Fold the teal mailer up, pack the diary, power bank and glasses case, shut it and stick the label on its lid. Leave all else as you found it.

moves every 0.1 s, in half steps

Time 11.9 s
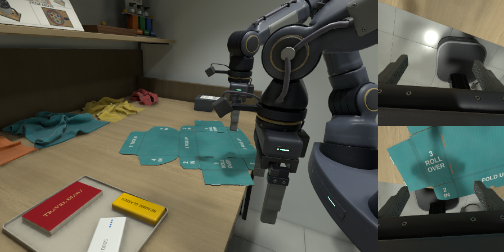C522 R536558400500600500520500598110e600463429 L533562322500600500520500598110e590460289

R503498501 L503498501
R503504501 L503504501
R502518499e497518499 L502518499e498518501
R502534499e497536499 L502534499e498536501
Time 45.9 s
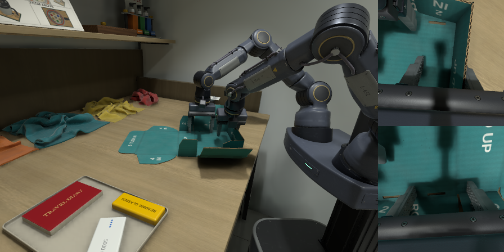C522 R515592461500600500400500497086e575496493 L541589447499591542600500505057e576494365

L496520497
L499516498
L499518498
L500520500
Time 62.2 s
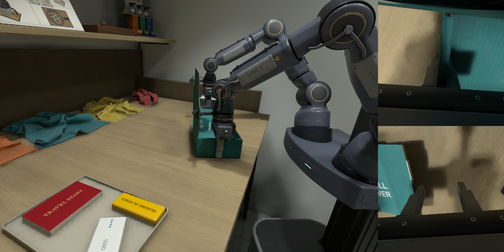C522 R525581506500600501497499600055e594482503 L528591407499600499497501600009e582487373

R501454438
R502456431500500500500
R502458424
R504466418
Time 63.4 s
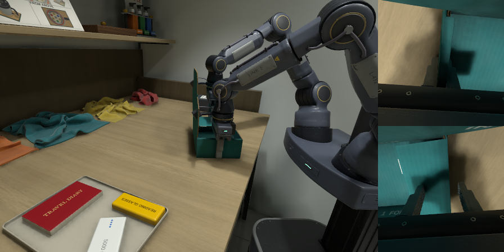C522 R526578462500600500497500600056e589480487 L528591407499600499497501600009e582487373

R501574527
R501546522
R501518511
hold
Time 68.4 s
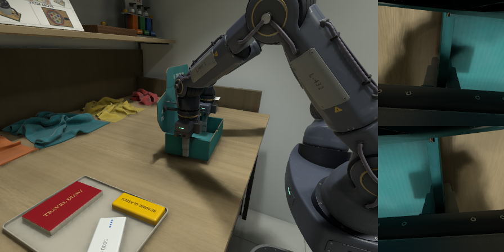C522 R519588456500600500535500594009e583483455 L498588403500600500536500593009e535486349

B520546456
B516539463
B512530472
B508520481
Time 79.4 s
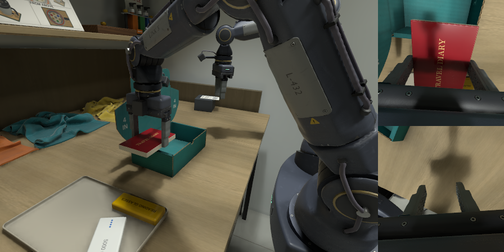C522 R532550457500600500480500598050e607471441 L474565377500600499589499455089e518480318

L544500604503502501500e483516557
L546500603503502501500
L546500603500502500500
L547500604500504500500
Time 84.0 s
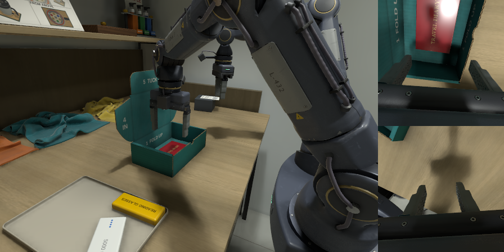C522 R532550457499600500480500598050e607471441 L485566394500600501591500460097e518480327

L490494379499486498500
L488494380499486498500
L487496378500484500500
L483498380500482500500
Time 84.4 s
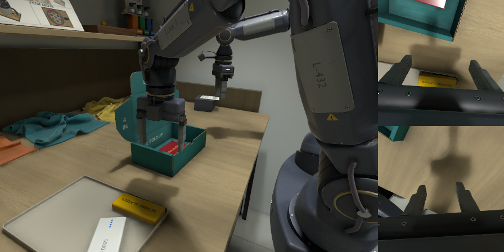C522 R532550457499600500480500598050e607471441 L482565367500600501595500470097e526475310

L478500378500480500500
L470504380498476501500
L460508387497470499500
L452516389499466498500
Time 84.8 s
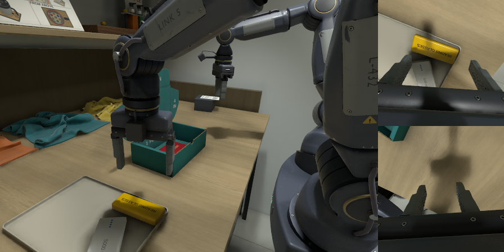C522 R532550457499600500480500598050e607471441 L477566344500600500599500485097e533473300

L448522394500466500500
L451538399498470501500
L459568420498482501500
L474576446
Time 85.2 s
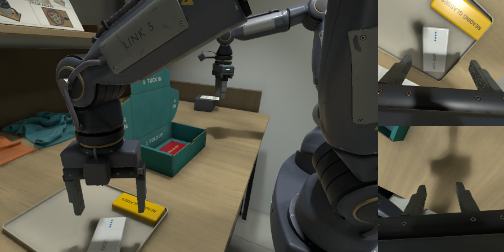C522 R532550457499600500480500598050e607471441 L466573322500600500600499509097e528476297

L489544474
hold
L503498501
L501498502500498500500
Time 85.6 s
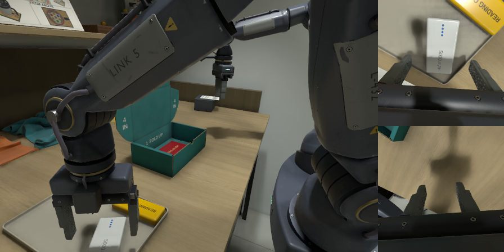C522 R532550457499600500480500598050e607471441 L463581317500600500600500510097e524478297

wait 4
L503498501
hold
L503498501
hold
hold
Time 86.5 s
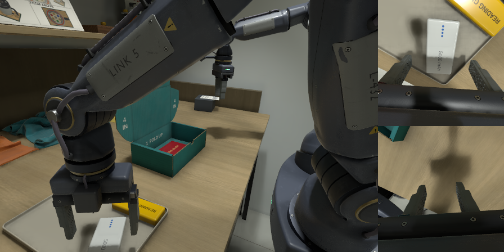C522 R532550457500600500480500598050e607471441 L463581317501600500599499510097e524478297

L501506506501500502477
L499516512
L498522513500502500500
L499522512
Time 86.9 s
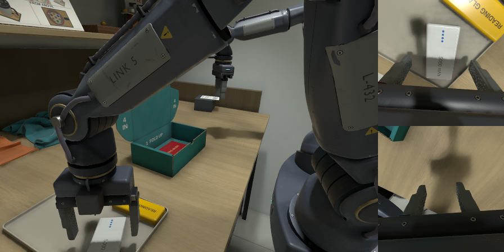C522 R532550457499600500480500598050e607471441 L463584319500600500600500510094e522479298

L500520509
L502520504
L502522499
L502520499
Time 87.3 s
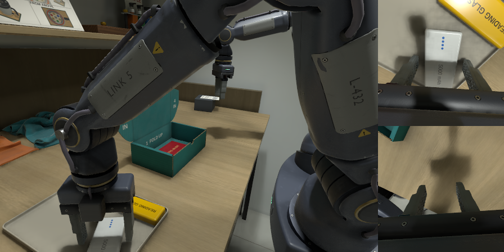C522 R532550457499600500480500598050e607471441 L462589320500600500600500510074e519481299

L502512499
hold
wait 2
L503498501500500500460
L503498501500500500460
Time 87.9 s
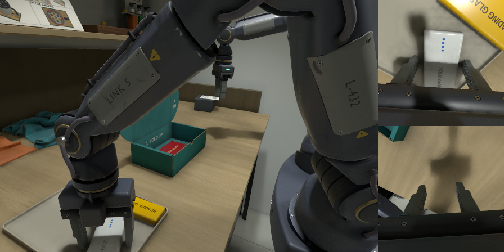C522 R532550457500600500480500598050e607471441 L462591320500600500600500510074e518482299

L502498499501500502460
L502498499501500502460
L502498499500500500460
L500498500500500500490
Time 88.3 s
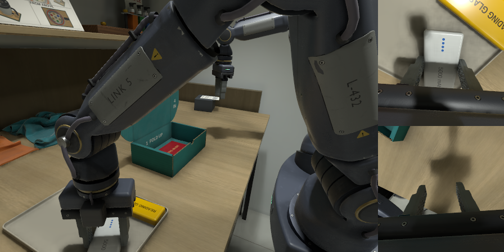C522 R532550457500600500480500598050e607471441 L463591320500600501600500510055e519481299

L500498500500500500490
L503498501500500500490
L503472501
L502424499
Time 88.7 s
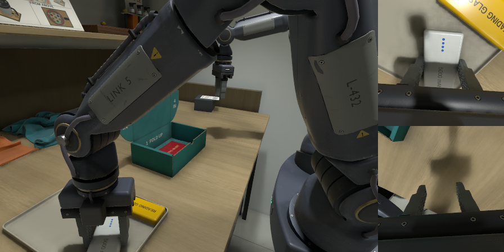C522 R532550457500600500480500598050e607471441 L462589320500600501600500510055e520481299

L507392510498504501500
L519386526498508501500
L534416550500514500500
L547450579500524500500
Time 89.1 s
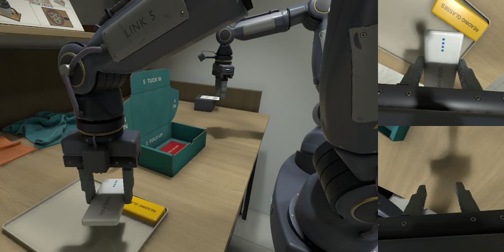C522 R532550457500600500480500598050e607471441 L466567326499600500600501503055e531474298

L555478595499530498500
L556490606500530500500
L550496607502526499500
L542498609502524499500
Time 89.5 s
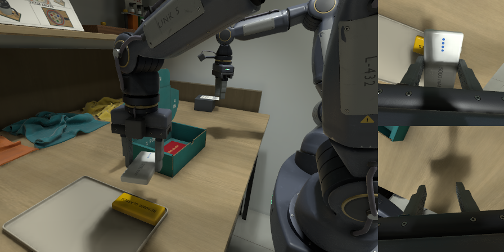C522 R532550457500600500480500598050e607471441 L477565348500600500598500482055e532473302

L533498614500522500500
L524498614500518500500
L519500617500516500500
L516502614501514502500
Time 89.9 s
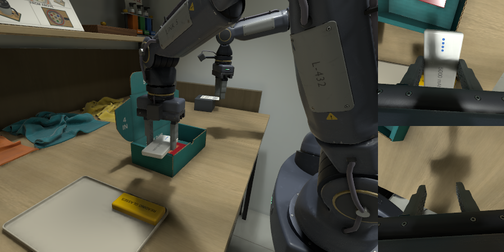C522 R532550457500600500480500598050e607471441 L483565373500600499595500468055e524476314

L514502615503514501500
L516500614502514499500
L515500617500516500500
L515500617501516502500
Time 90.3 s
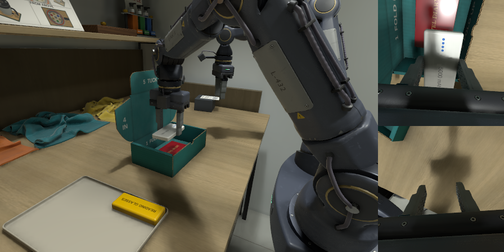C522 R532550457499600500480500598050e607471441 L486565396500600500591500459055e517482332

L511500589501512502500
L507500539
hold
hold
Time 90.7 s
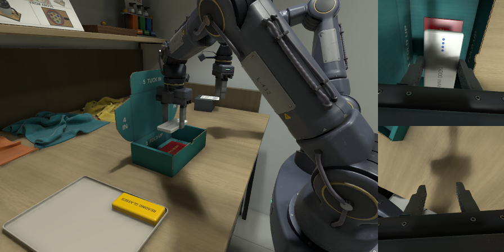C522 R532550457499600500480500598050e607471441 L488566411499600500588500453055e516486341

hold
hold
hold
L498498496
hold
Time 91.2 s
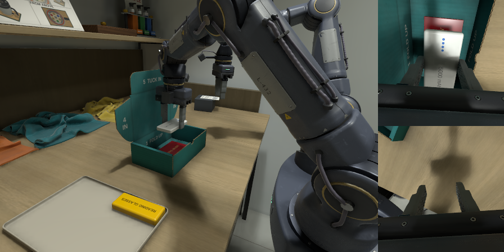C522 R532550457499600500480500598050e607471441 L487566411499600500588501453055e516486341

L500498496
hold
hold
L502518499
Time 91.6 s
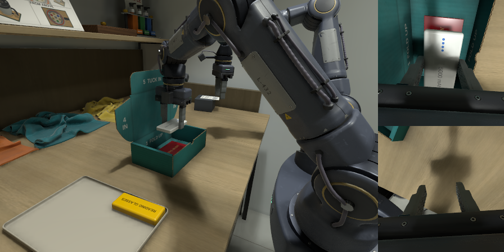C522 R532550457499600500480500598050e607471441 L487566411499600500588501453055e516485340

L502540499
L501556497
L501558497e479522507
L501562497e478526510
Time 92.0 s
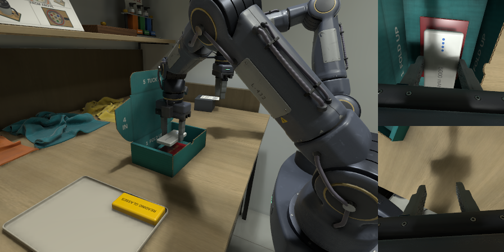C522 R532550457499600500480500598050e607471441 L487579411499600500588500453055e512489342

L502556499
L502540499
L502520499
L502512499
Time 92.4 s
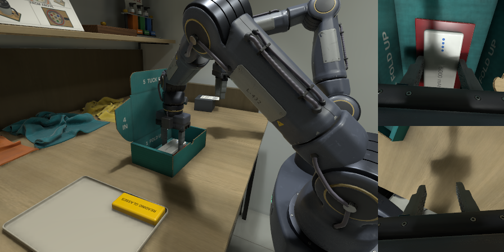C522 R532550457499600500480500598050e607471441 L487587411499600500588501453055e510492344

L501512497
hold
L501502497500500500500
hold
hold
L502498499
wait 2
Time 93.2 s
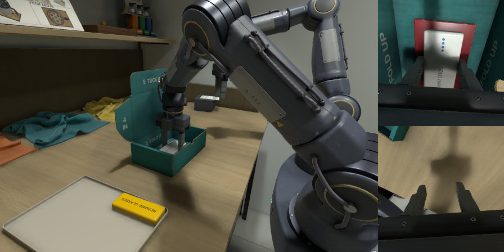C522 R532550457499600500480500598050e607471441 L487588411500600500588500453055e510493345

L501498497
L501498497500500500510
L501498497500500500508
hold
hold
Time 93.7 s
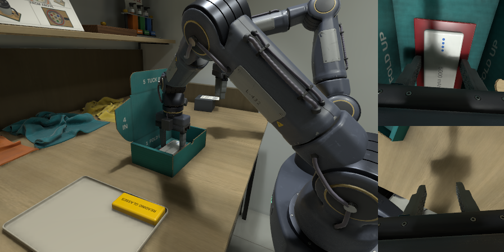C522 R532550457499600500480500598050e607471441 L487588411500600500588500453065e510493345

L502486499
L502452499
L501420497
L501408493500498500500
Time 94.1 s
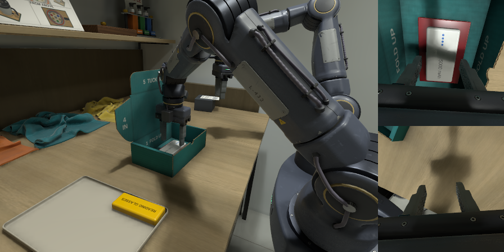C522 R532550457499600500480500598050e607471441 L487578410500600500588500453063e512489342

L498420471500490500500
L494446433500476500500
L489474399500466500500
L487488382500460500500
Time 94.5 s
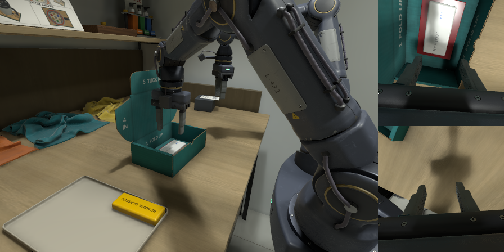C522 R532550457499600500480500598050e607471441 L486566398499600500594501467063e517481330

L489494381500458500500
L488496384500460500500
L488494384500460500500
L488494384499460498500
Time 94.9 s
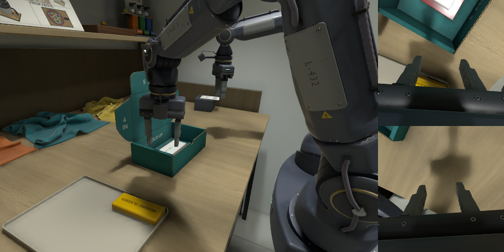C522 R532550457499600500480500598050e607471441 L483565372499600500600501498063e525475313

L490496388499456498500
L490498401500452500500
L492502425500446500500
L493506456500440500500
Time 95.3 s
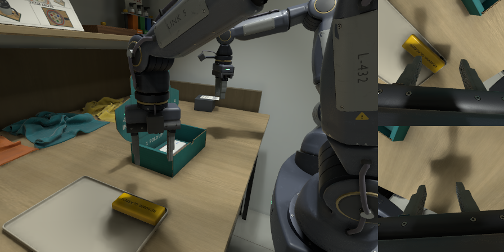C522 R532550457499600500480500598050e607471441 L480565351500600501594500535063e533472304

L495510478500436500500
L496510488500434500500
L497512490500432500500
L496516488500432500500
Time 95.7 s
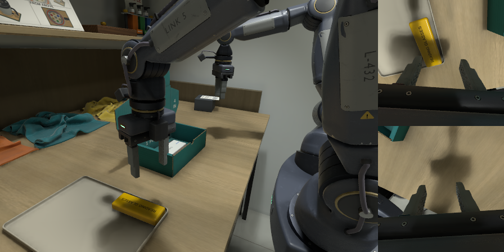C522 R532550457499600500480500598050e607471441 L479568347500600501566500575063e534471304

L492530481500442500500
L485560467500462500500
L483570464500482500500
L490540478
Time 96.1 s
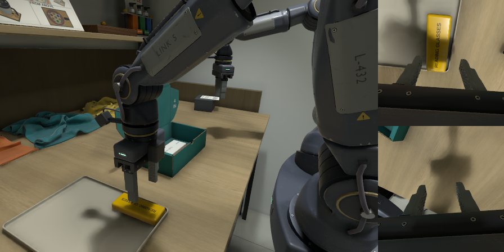C522 R532550457499600500480500598050e607471441 L476579341500600500539500592063e529474306

L499508494
hold
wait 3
L503498501
hold
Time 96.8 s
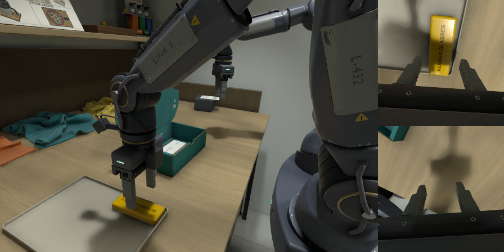C522 R532550457499600500480500598050e607471441 L475580341500600500539500592063e528474306

L503498501
hold
hold
L494508501500500500496
L488518504
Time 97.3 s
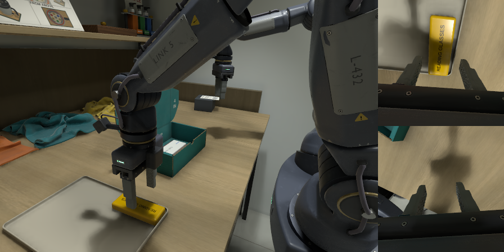C522 R532550457499600500480500598050e607471441 L475581341500600500539500592063e527474307

L486524503
L488522502
L494520501
L500516500
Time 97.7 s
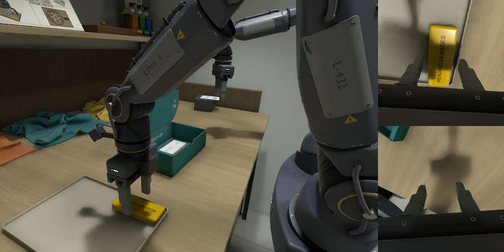C522 R532550457499600500480500598050e607471441 L472586342500600500539500592059e523477309

L502516499
L501516497
L497510490
L493504483
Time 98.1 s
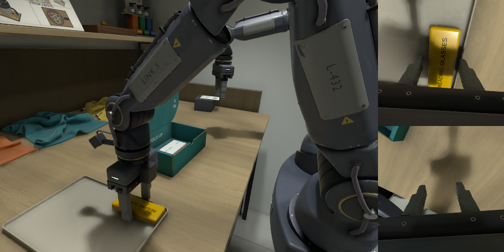C522 R532550457499600500480500598050e607471441 L472589341500600500539500592059e521478309

L495506487
L500510496
L502508499
hold
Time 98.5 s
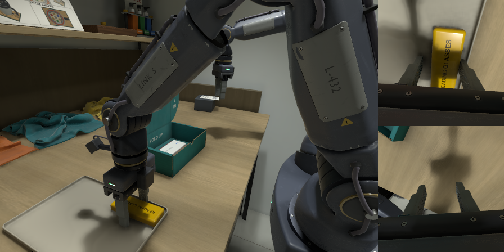C522 R532550457499600500480500598050e607471441 L471591339500600500539500592059e520479309

hold
L502498499500500500460
L503498501500500500460
L503498501500500500460
L502498499500500500460
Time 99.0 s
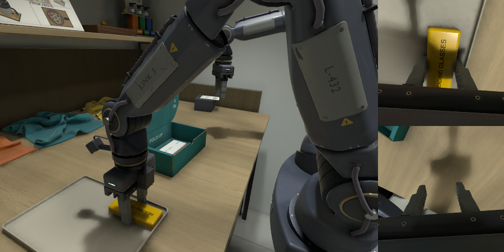C522 R532550457499600500480500598050e607471441 L471591339500600500539500592044e520478309

L502498499500500500460
L502498499500500500490
L502498499500500500490
L500498500500500500490
L500490500
L503446501
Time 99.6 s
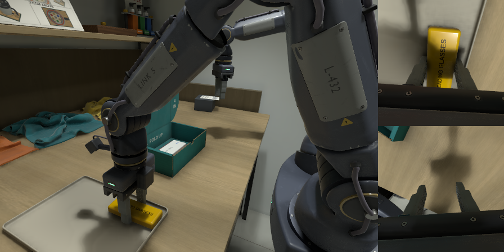C522 R532550457500600500480500598050e607471441 L471591339500600500539500592044e520478309

L503398501498502501500
L510386506498518501500
L515404515499536498500
L521436523499554498500
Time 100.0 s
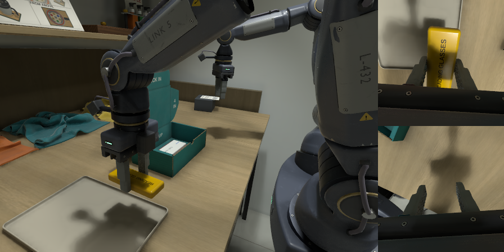C522 R532550457499600500480500598050e607471441 L472571340499600500548501588044e531472305

L524470528500566500500
L526488532500572500500
L526494536500572500500
L526496549500570500500
